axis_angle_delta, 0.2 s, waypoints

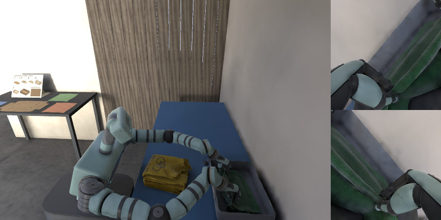R 778 -93 58, 17 0 -99, 98 6 17, 1, tips 13 31 106, 18 44 106, 4 44 106. L 776 88 57, 18 0 -98, -98 8 -17, 5, tips 14 -27 105, 18 -44 106, 5 -44 106. Base. Camera 523 -778 848, -9 90 -42, 100 9 -2

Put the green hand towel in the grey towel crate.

right position: -0.2 0.0 -0.8; rotation: 0.61 0.78 0.15 0.3; gripper: 0.0; thumb: 0.5 4.0 -2.4; index: -0.3 -2.6 -1.5; middle: 0.1 -1.4 -0.9
left position: 0.0 0.0 -0.8; gripper: 0.0; thumb: 0.4 -3.8 -2.1; index: -0.3 2.5 -1.4; middle: 0.0 1.5 -0.8
base: 0.0 0.0 0.0
